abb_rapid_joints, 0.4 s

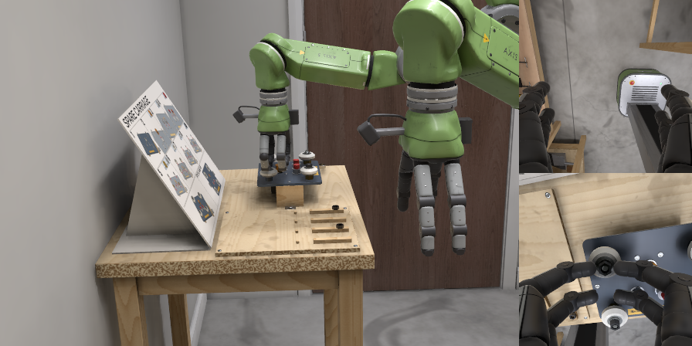R joints 6 9 48 43 136 126 -131, 576 -246 901, 0 0 -100, -15 -99 0, 17, tips 19 -17 130, 18 17 130, -18 17 130, -18 -17 130. L joints 29 -36 90 63 73 -162 134, 386 363 1009, 0 0 -100, 0 -100 0, 126, tips 18 74 147, 18 -74 147, -18 -74 147, -18 74 147. Torso joints 770. Base. Camera 584 1164 1336, 2 -95 -30, -100 -1 -5
T_ROB_R: MoveAbsJ [5.7,9.5,48.3,43.0,136.0,125.6,-131.4], vmax, fine, tool0;
T_ROB_R: g_MoveTo 17.3;
T_ROB_R: Set_thumb [18.7,-16.7,130.3];
T_ROB_R: Set_index [18.4,16.6,130.3];
T_ROB_R: Set_middle [-18.4,16.6,130.1];
T_ROB_R: Set_ring [-18.4,-16.7,130.4];
T_ROB_L: MoveAbsJ [28.7,-36.0,90.2,63.5,72.8,-162.4,134.1], vmax, fine, tool0;
T_ROB_L: g_MoveTo 126.1;
T_ROB_L: Set_thumb [18.4,74.0,146.6];
T_ROB_L: Set_index [18.4,-74.1,146.5];
T_ROB_L: Set_middle [-18.4,-74.1,146.5];
T_ROB_L: Set_ring [-18.4,74.1,146.5];
Set_torso [770.4];
Set_base [0.0,0.0,0.0];

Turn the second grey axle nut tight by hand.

T_ROB_R: MoveAbsJ [5.5,9.9,47.4,43.7,135.8,125.9,-125.2], vmax, fine, tool0;
T_ROB_R: g_MoveTo 7.8;
T_ROB_R: Set_thumb [18.7,-11.7,130.3];
T_ROB_R: Set_index [18.4,11.6,130.3];
T_ROB_R: Set_middle [-18.4,12.6,130.1];
T_ROB_R: Set_ring [-18.4,-11.7,130.4];
T_ROB_L: MoveAbsJ [28.7,-35.9,90.0,63.6,72.8,-162.4,134.1], vmax, fine, tool0;
Set_base [0.1,0.0,0.0];
